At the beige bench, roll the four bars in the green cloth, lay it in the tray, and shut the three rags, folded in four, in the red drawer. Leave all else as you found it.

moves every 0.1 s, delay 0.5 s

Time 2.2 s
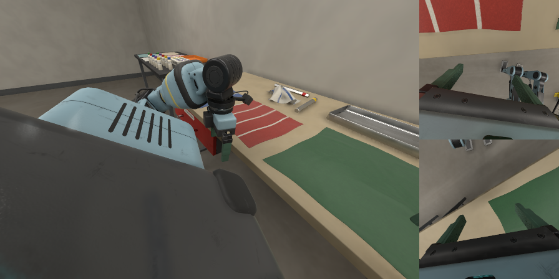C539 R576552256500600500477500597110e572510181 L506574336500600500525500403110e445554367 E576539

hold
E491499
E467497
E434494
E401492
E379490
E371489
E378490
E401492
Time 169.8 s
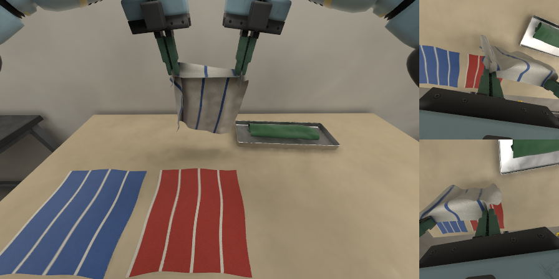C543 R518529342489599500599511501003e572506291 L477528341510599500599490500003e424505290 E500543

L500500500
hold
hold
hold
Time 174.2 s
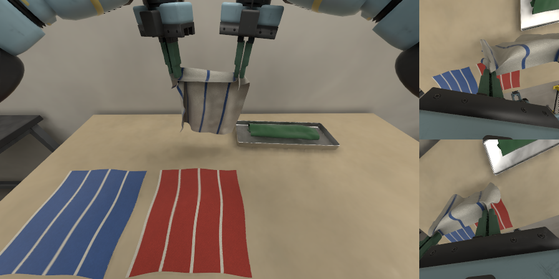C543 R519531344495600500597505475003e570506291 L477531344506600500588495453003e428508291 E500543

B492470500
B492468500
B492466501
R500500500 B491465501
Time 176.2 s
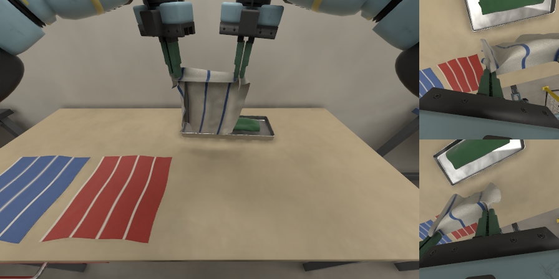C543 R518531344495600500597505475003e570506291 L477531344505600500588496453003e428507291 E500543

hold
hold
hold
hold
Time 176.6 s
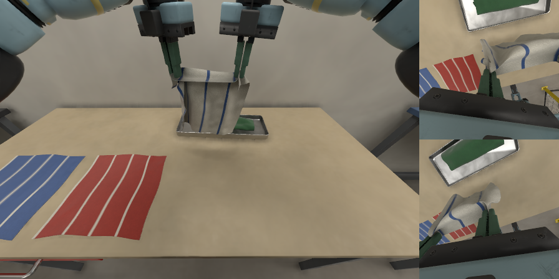C543 R518531344495600500597505475003e568506291 L477531344505600500588496453003e427507292 E500543

hold
hold
hold
hold
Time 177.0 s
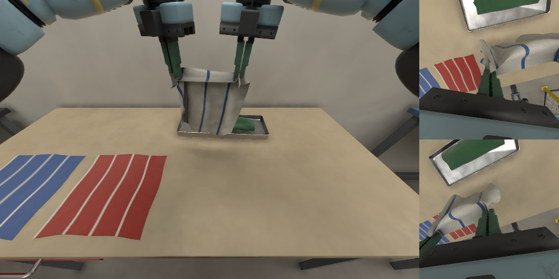C543 R518531344495600500597505475003e569506291 L478531344505600500588495453003e427507292 E500543

R500501500 L500501500
R501505501 L501505501
R502511502 L501511502e498501501
R503519503 L503518504e496502500
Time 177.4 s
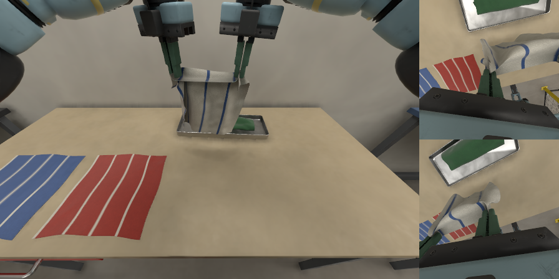C543 R518531344495600500597505475003e569506291 L478531344505600500588495453003e427507292 E500543

R505524501 L504523503e496506503
R509526496500499500500 L508526497500499500500e494510504
R513525490 L512526491500498500500e493509503
R516523485500499500500 L516525485500497500500e494509503
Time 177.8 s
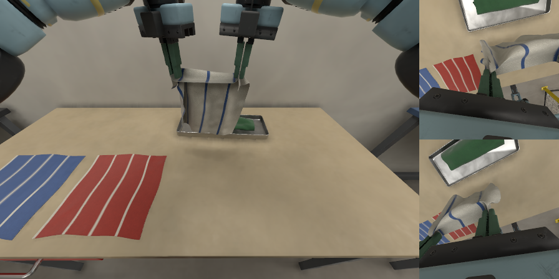C543 R519533344495600500597505475003e570507292 L478533344505600500588495453003e427508292 E500543

R518522483500498500500 L517523482499496500500
R518523482500498499500 L517522481499497500500
R518523481 L517523481500497501500
R517522481499499500500 L516523481500497501500
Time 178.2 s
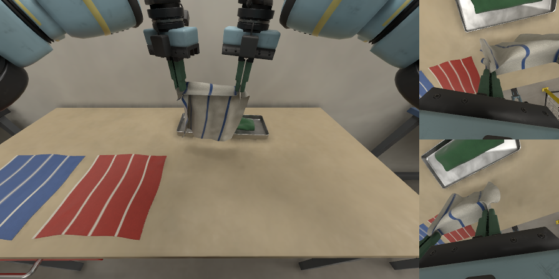C543 R522543343495600500597505477003e579512293 L481543344505600500589496454003e424511293 E500543

R516522481499498500500 L516523481499497500500
R514523481500498499500 L514523481499496500500
R512524480500497499500 L511524479500494500500e499506502
R510525478500497499500 L509524478500494500500e498504501
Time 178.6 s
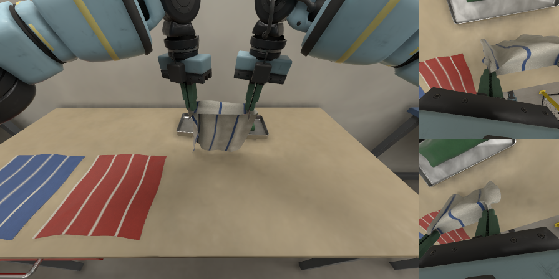C543 R529554336496600501598504479003e593517290 L488553336504600500591496459003e423515294 E500543

R509524478500497499500 L508524478500494501500e499511503
R509524478499497499500 L508524479499494501500e501513504
R509524479499497499500 L508525479499494501500
R509525479500497499500 L508525478500493500500
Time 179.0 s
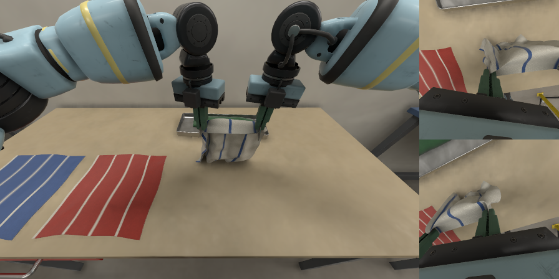C543 R536564327496600501598504482003e603522287 L495564327504600500593497464003e423519296 E500543

R508525478500497499500 L507525477500493500500
R506524477500497499500 L505524476499494501500
R505523476500497500500 L503524476499495501500
R504523475500497499500 L502523476500495501500
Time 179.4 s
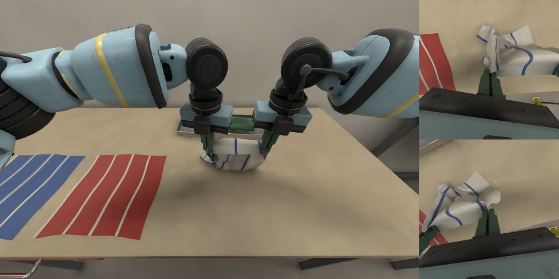C543 R540575317497600500599503486003e611528283 L499575318503600500596498473003e423524297 E500543

R503523475500497499500e507507495 L502523475500494501500
R503524475 L502523474500494501500e505505502
R503522475499498499500 L501523475500494501500
R503520473499497499500 L501521474500495501500
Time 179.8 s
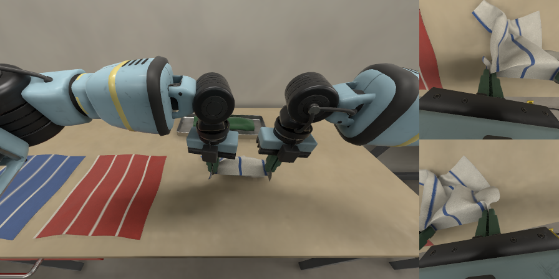C543 R543586308498600500600502491003e616533280 L502586307502600500599498483003e425528298 E500543

R502518473500497499500 L500519473500496500500
R501516476e503505498 L499515475500496500500
R501512479500499499500e501503499 L499512479500497501500
R501508485e500503500 L499508486500498501500
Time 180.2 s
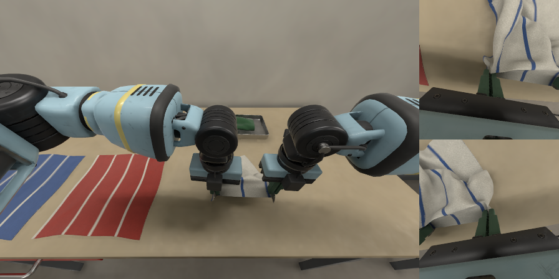C543 R544595296499600500600501495003e619536278 L503595296501600500600499491004e427530299 E500543

R501506491e501504500 L499506491
R500502496e499501501 L499502496
hold
hold
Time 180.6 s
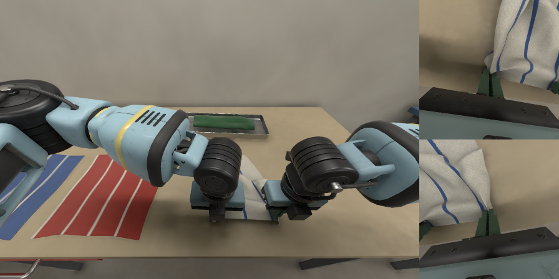C543 R544604285500600500600500499003e621540277 L504604285501600501600499498004e430533300 E500543

hold
L499500501
hold
hold
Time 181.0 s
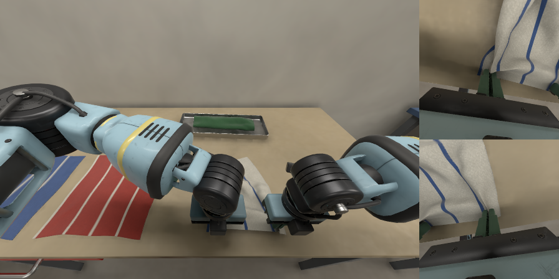C543 R544606281500600500600500499003e620541277 L504606281501600500600499499004e430534300 E500543

R501504501 L499504500500499501500
R502508500 L499507500
R502508500 L499507500
R501506500500500499500 L499506500500500501500
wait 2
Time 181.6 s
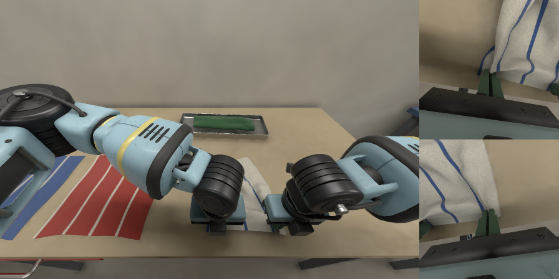C543 R544606281500600500600500499003e620541277 L504606281500600500600500500004e430534300 E500543

L499503501499500501500
hold
hold
R503502501500500499510 L497503501500500501506
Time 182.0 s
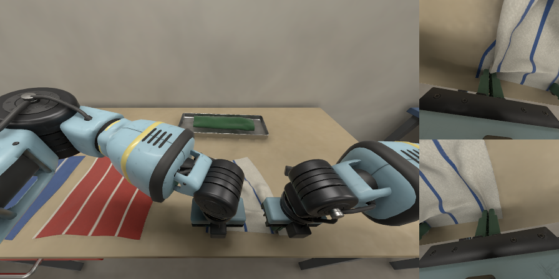C543 R544609281500600500600500500003e620543277 L504608281500600500600500500004e431536300 E500543

R504502501500500499513 L495503501500500501512
R505502501 L494503501
R504502501499500500507 L496503501500500500506
R504502501 L496503501
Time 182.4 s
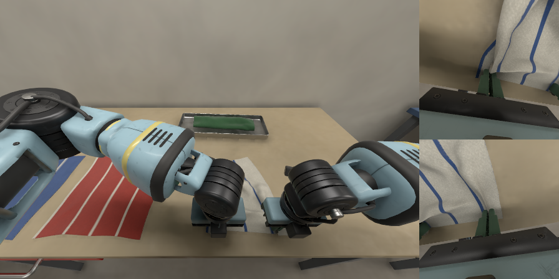C543 R544609281500600500600500500003e620543277 L504608281500600500600500500004e431536300 E500543

R504502501500500500506 L496503501500500501506
R505502501 L495503501
R505502501500500500506 L495503502500500501506
R504502500 L495503502
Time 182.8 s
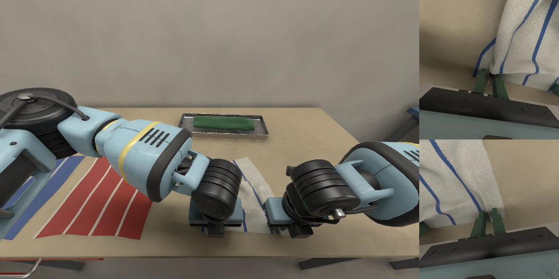C543 R546609281500600500600500500022e622543276 L502608281500600500600500500022e429536300 E500543

R504502500500500499507 L496503502500501500506
R504502501 L495503501
R504502501 L495503501500500501500
R504502501
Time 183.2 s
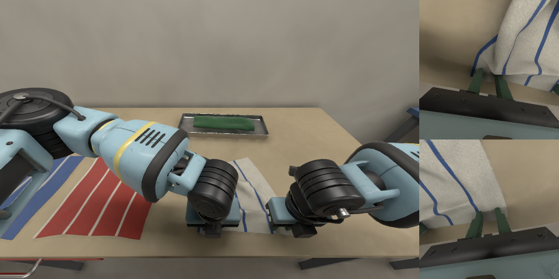C543 R548609281500600500600500500033e624543274 L501608281500600500600500501034e428536300 E500543

hold
hold
hold
R501497501 L498496501
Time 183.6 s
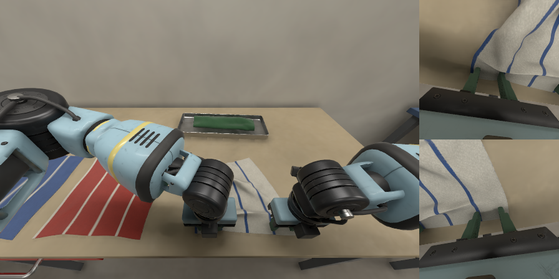C543 R549609281500600500600500500040e624543273 L499608281501600500600499500040e426536300 E500543

R501490501 L497487501
R500481501 L498476502
R501475502500500500504e502484497 L495469502500501500504
R504473504500498500500e504482494 L482473504500505501500
R508475507500495500500 L469480506499509501500
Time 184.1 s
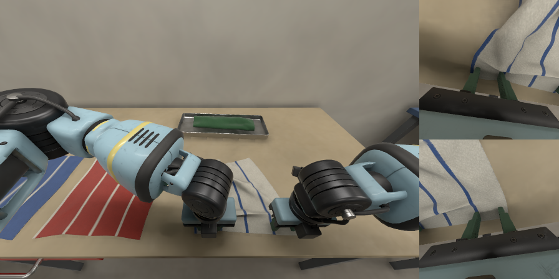C543 R549609280500600500600500500040e625543273 L499608281500600500600500500040e426535299 E500543

R512480512500491500500 L461485507499510500500
R516484515499489500500 L458488508500511500500e453493483
R517486516500488500500 L457489509500512500500
R518486516500488499500 L457488509500512501500
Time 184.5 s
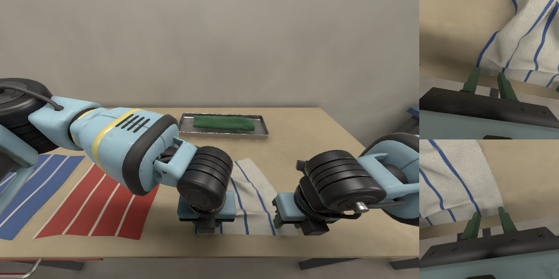C543 R550600281500600500600500500044e626537271 L496597282500600500600500498044e420529298 E500543

R517485516500488499500e507493489 L456488509500511501500
R518487516500488500500 L455489509500511500500
R518487516500488500500 L456489509500512500500
R518487516500488500500 L456489508500512501500
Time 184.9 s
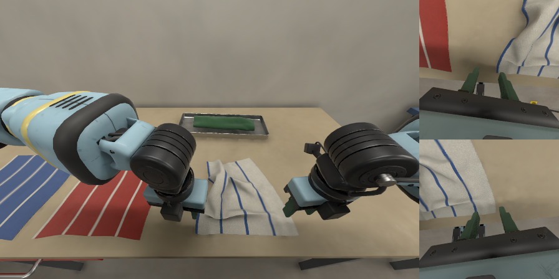C543 R556590286500600500599500514044e630534264 L479590284500600500598500482044e400526290 E500543

R517486516500488500500 L457489509500511501500
R517486516500488499500 L458489509500511501500
R515488514500490499500 L463490508500510501500
R512491511500492500500 L470492506500508500500e484501476
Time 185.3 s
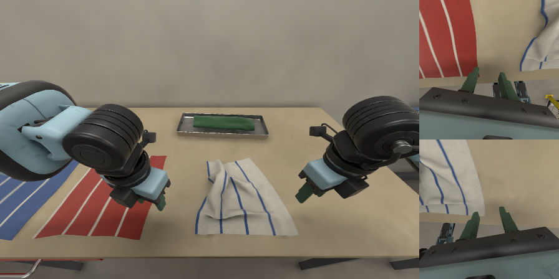C543 R564585293500600500595500532044e633533260 L459586289500600500594500465044e381528277 E500543

R509494508501494500500 L479494504500506500500
R506496505501496500500 L487497503
R503498503 L494499502500501501500
hold
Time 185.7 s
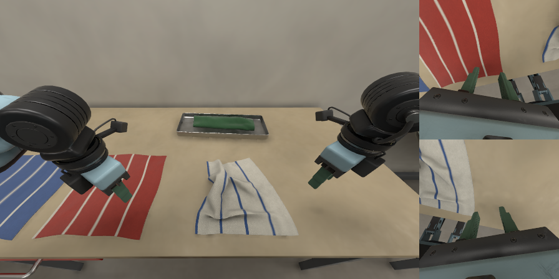C543 R571578300500600499587500549044e634533258 L440581292499600501586501450044e368530263 E500543

R500500500 L500500500
hold
R499500500500500500460 L500500500500501500460
R497502503500501500460 L504501503500502500460
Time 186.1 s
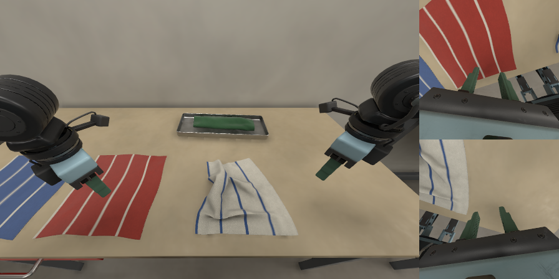C543 R575576304500600500583500556044e635533257 L432579294499600501582501443044e364531258 E500543

R494504506500502500460 L510503506500504500460
R490506510500502500472 L517505511499507500500
R486507514500503500500 L523506514499510500500
R484509516500504500500 L528507517500512500464
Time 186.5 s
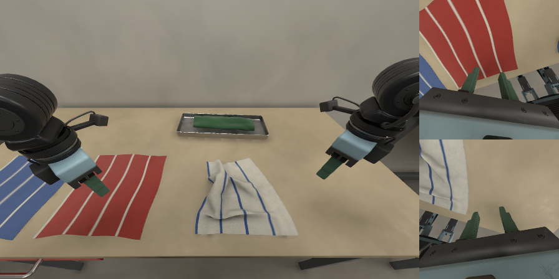C543 R575576304500600500583500556043e635533257 L432579294499600501582501443044e364531258 E500543

R482510517500505500500 L530508519501513499500
R482510517500505500500 L530508519500514499500e526498527
R482509517500504500500 L530507519500514500500e527498526
R482509518500504500500e484498518 L530508519501513500500e527499524
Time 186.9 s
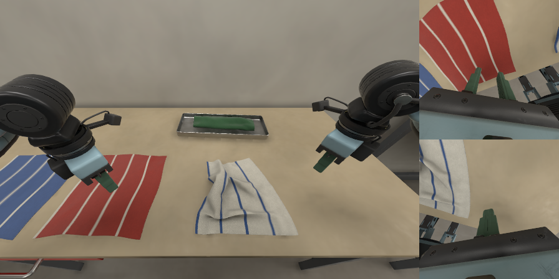C543 R571579308500600500585500553000e632533263 L439581299499600500576501434021e370531266 E500543

R482510518500505500500 L530508518500513500500
R481509518501505500500 L530507519500513499500
R481511517500504500500 L530508519500513499500
R481509518500504501500 L530508519501514500500
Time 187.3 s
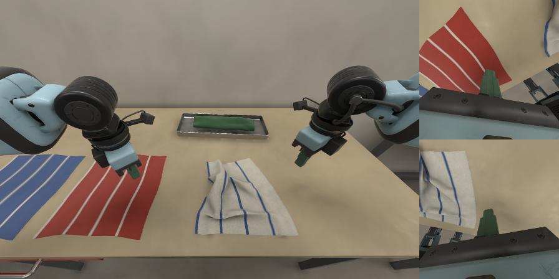C543 R563582315501600500588500547000e625533271 L452584307499600500560500420000e381530278 E500543

R482509518500504501500 L531508519501514500500
R482510517501504500500 L531508518500513500500
R482510517501505500500 L530508518500513500500e531502513
R482509518500505500500 L530507519500513499500
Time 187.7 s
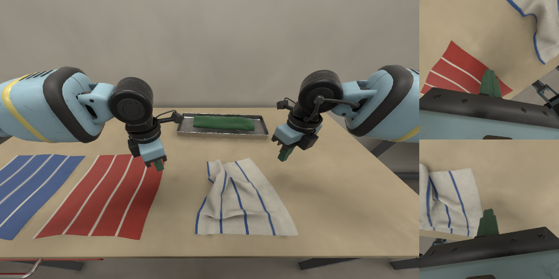C543 R554587323501600499591499541000e617533280 L465587315500600499543500410000e394531288 E500543

R482510517500504500500 L530507519501513499500
R483514514500503500500 L530508519501513500500
R486518510500502500500 L529510518500513500500
R489521505 L525517512500509500500
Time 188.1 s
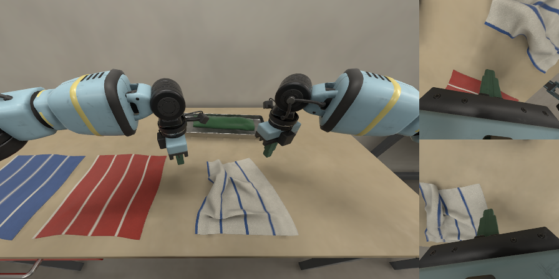C543 R546591331500600500594500534000e608535286 L479591323499600499523500403000e408533295 E500543

R491524502501501501500 L520526506501504499500
R494522500e496507502 L512528503e512512502
R497518500 L506525501
R499513500 L502518501
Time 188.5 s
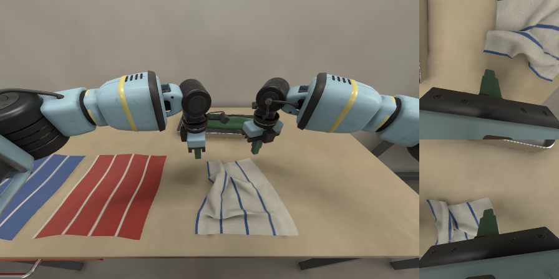C543 R539597337501600499596500530000e600538292 L492595332499600499503499400000e423536299 E500543

R500510500 L500513500
L500505500500500500500
hold
hold
